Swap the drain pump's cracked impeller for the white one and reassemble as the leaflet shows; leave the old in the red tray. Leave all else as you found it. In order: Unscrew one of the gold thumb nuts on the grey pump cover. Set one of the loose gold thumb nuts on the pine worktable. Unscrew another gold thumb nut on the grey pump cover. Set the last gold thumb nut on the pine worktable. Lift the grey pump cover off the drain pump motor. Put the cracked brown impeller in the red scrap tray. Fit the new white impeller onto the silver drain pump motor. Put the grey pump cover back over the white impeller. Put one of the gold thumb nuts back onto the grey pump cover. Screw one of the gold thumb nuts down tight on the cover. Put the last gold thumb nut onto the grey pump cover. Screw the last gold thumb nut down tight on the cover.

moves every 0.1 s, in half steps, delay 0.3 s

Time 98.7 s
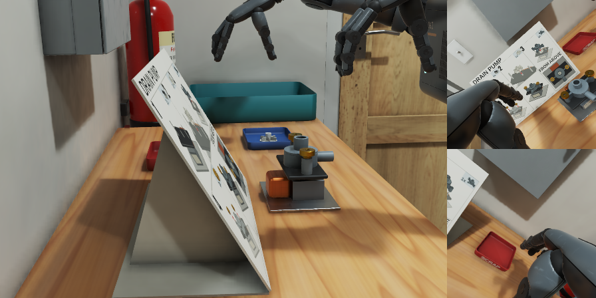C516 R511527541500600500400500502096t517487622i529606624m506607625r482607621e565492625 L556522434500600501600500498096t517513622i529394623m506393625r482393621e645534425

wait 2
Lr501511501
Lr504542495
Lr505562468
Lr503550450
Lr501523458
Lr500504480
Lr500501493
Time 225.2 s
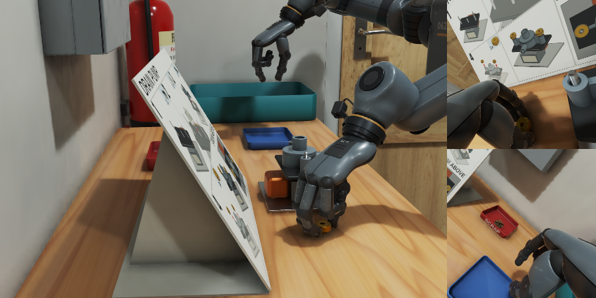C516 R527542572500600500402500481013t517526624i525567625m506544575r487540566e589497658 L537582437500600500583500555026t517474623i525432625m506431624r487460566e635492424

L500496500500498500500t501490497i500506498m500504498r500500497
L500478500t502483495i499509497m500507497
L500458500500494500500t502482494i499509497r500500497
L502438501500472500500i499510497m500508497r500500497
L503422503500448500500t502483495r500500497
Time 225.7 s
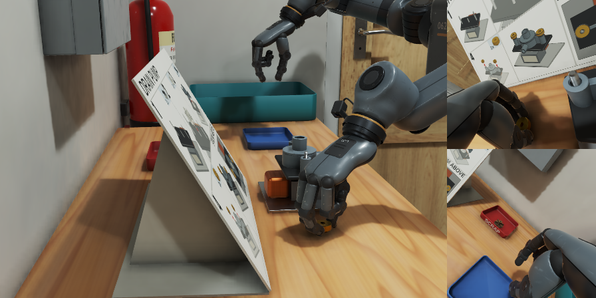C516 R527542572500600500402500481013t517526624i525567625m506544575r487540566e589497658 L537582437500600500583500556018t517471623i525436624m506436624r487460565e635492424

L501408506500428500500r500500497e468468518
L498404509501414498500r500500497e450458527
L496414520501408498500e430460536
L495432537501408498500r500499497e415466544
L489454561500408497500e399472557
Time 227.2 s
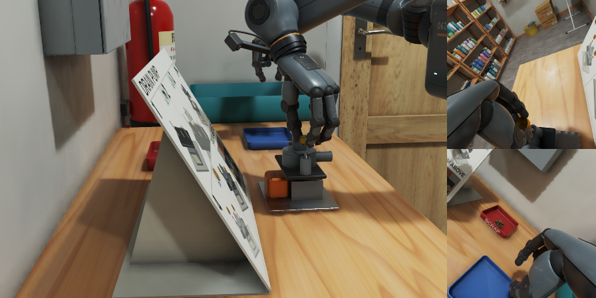C516 R527542572500600500402500481013t517526624i525567625m506544575r487540566e589497658 L533554460500600500437500578017t517470623i525436624m506436624r487458557e598476454

L498506499
L498512499
L497512500
L499510502
L500510500
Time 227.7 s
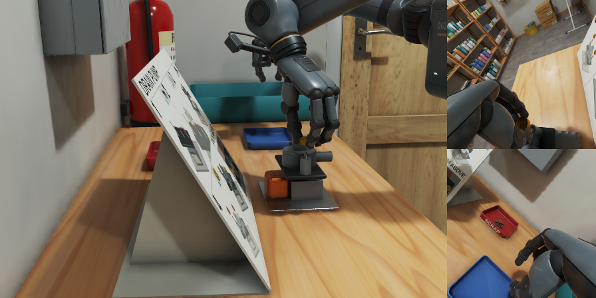C516 R527542572500600500402500481013t517526624i525567625m506544575r487540566e589497658 L533555460500600500438500578017t517470623i525436624m506436624r487458557e598476454

L503510500
L503510500
L500508500
hold
L500502500
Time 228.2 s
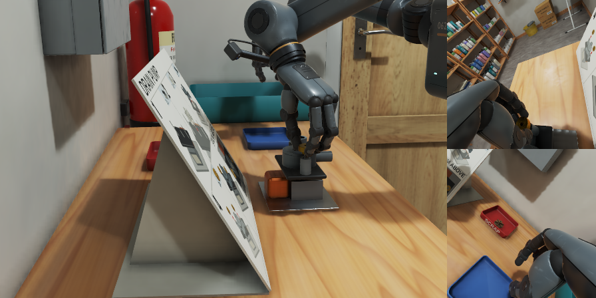C516 R527542572500600500402500481013t517526624i525567625m506544575r487540566e589497658 L533558460500600500438500578017t517470623i525436624m506436624r487458557e597477454

hold
hold
L500502500502548501500
L497500500502598501500e546476465
L499500502499618502500
L499500502497620503500e574486444
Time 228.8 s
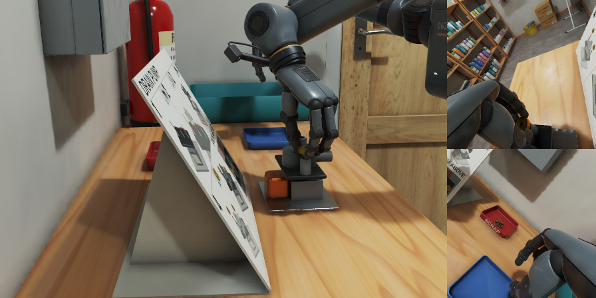C516 R527542572500600500402500481013t517526624i525567625m506544575r487540566e589497658 L533559460500600500441500580017t517470623i525437624m506436624r487458557e597478454

L497500500500620503500
L500500500502618501500
R500500500 L500500500500618503500
R499500502 L498500499500618503500
L500500500499612502500e587544452
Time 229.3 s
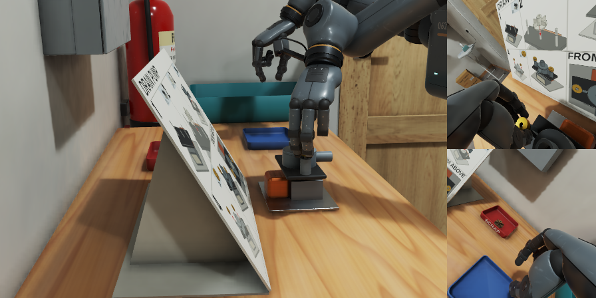C516 R527542572500600500402500481013t517526624i525567625m506544575r487540566e589497658 L533559461501600500544499590017t516470623i525437624m506436624r487458557e614474441

L501500498499606502500
L500500497502594501500
L501498498502578501500
L501500498502568501500
R500500497 L503500497500566500500
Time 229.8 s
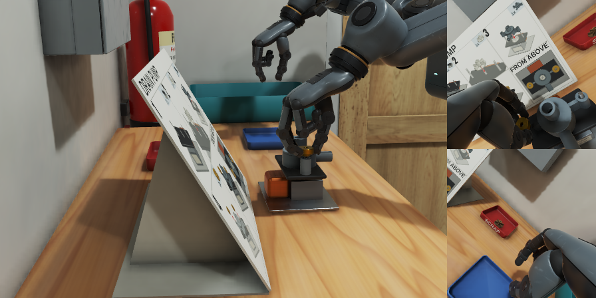C516 R527542572500600500402500481013t517526624i525567625m506544575r487540566e589497659 L534559462501600500600499507017t517471623i525437624m506437624r487458557e636483427

L503500497500568500500e487510497
R500500500 L501500498500568500500e478528492
L503498500500570500500e472534493
L504498498498582499500e457540496
L504498498500600497500
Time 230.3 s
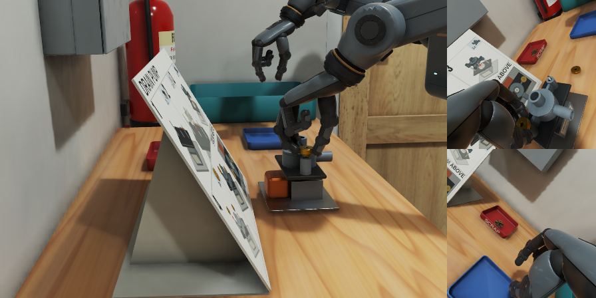C516 R527542572500600500402500481013t517526624i525567625m506544575r487540566e589497658 L534559462500600500584500446017t517470623i525437624m506437624r487458557e638484426

L504498498501612498500
L504498498503618500500
L504498498500620500500
L503498500500620500500e402522554
L503500500498618499500e408512562
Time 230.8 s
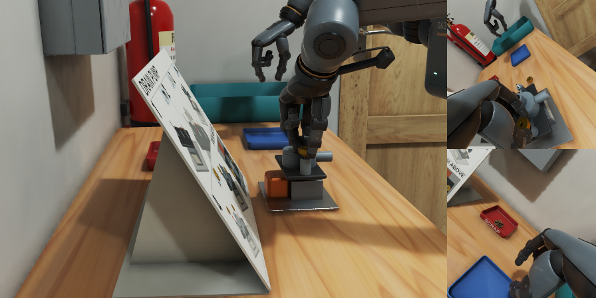C516 R527542572500600500402500481013t517526624i525567625m506544575r487540566e589497659 L534559461499600500513500401017t517469623i525436624m506436624r487458557e624494427

L501500498497620500500e424508562
L501500498497620500500
L501500498497620500500e459486547
L500500500496620502500t502490498i500504499m500503499e474462538
L500500500496618502500t500499500i500499500m500499500e492458522
